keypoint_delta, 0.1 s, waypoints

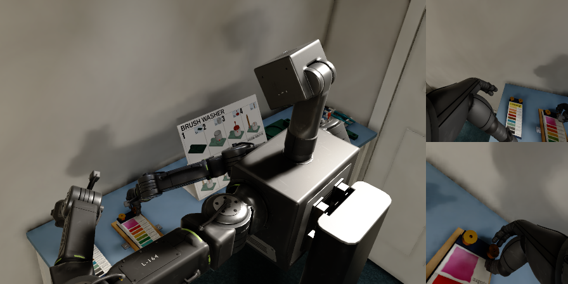R -186 1104 1113, 0 100 0, -53 0 85, 32, tips 13 17 104, 20 61 105, 6 62 105, -8 34 55, -19 34 48. L -276 826 805, 25 81 53, 97 -18 -18, 81, tips 12 11 103, 20 -89 104, 5 -90 106, -8 -34 55, -18 -33 50. Base. Camera 1157, 5 58 81, 100 -8 0

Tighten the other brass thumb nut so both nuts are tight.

R500500500503500496498500504t500500500i500500500m499501500r500500501l501500501 L501500500494500503503499499t500499500i500500500m500500500r500500500l500500500 B500500500
